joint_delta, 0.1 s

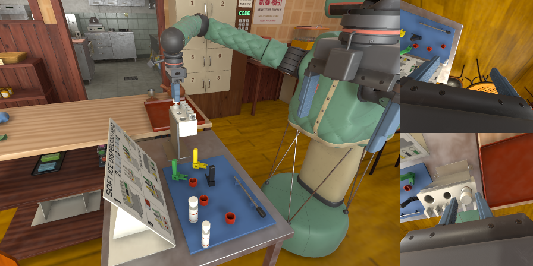R joints 115 46 -108 108 -74 86 -116, 739 -203 222, 0 0 -100, -10 -100 0, 39. L joints 135 62 -115 108 114 -98 44, 673 390 367, 0 0 -100, 0 100 0, 110. Torso joints 446. Base. Camera 993 564 519, -37 -78 -50, -91 42 1

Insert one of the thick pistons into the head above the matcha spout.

R504500505496506508498500 L500500500500500500500500
